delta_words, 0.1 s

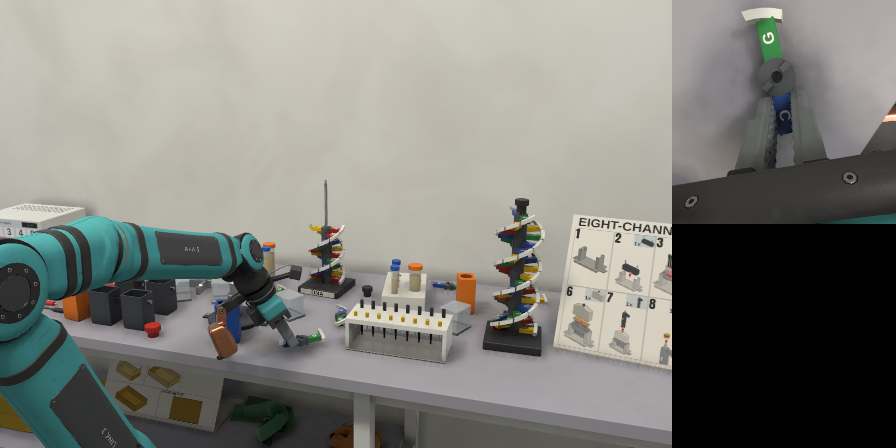R -103 559 1189, 43 88 19, 41 0 -91, 13. Base. Camera 590, 0 25 97, 100 1 0

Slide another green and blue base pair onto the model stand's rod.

R right 3 up 43 away 15 cw 1 close 12 B500500500
